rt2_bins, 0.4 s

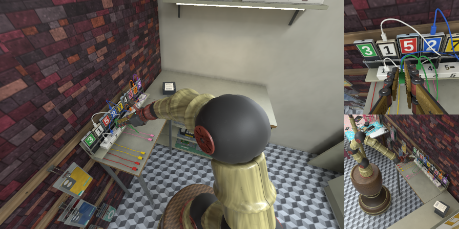R 600 111 195, 59 59 -56, 65 -75 -10, 11. Base. Camera 42 146 763, 58 -39 -71, -56 -83 0

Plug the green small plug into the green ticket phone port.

0 126 198 164 175 56 109 255 128 128 128
